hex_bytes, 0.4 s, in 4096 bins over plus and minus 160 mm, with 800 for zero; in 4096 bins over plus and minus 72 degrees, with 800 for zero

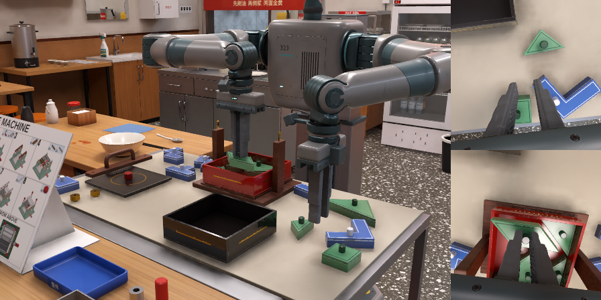R 38 382 1255, 0 100 1, -77 0 63, 13. L 196 428 945, 0 100 1, 61 -1 79, 27. Base. Camera 517, 0 29 96, 100 1 0

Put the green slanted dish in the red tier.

7FF7FE816800800800FFF5937038DF800800800CA1800800800
